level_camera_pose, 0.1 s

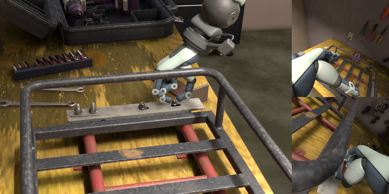R 68 492 827, 9 98 -19, -100 9 -1, 2, tips 14 28 91, 16 49 93, 5 38 52, -9 36 47. L 243 118 583, -71 53 46, 44 -17 88, 81, tips 13 10 103, 18 -89 104, 3 -89 105, -11 -90 102. Camera 1470, 1 50 86, 100 -2 0
R517623457509598481400509499002t500500500i500500500m500500500r500500500 L561530396429553546544483588081t500500500i500500500m500500500r500500500

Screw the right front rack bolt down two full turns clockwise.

R517623457510598482401509493011t500495500i499508499m500500505r500499504
